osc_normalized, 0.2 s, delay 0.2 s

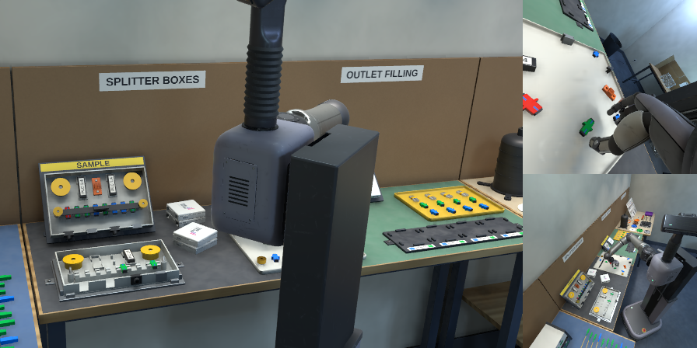R 215 -428 52, 0 0 -100, -98 20 0, 30, tips 13 10 104, 13 69 105, 5 37 62, -8 34 56. Base. Camera -486 1126 857, 40 -85 -36, -89 -44 6

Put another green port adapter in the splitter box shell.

[0.003, 0.000, -0.003, 0.000, 0.000, 0.000, 0.24, 0.000, 0.000, 0.000, 0.000, 0.000, 0.000, 0.000, 0.000, 0.000, 0.000, 0.000, 0.000, 0.000, 0.000, 0.000]
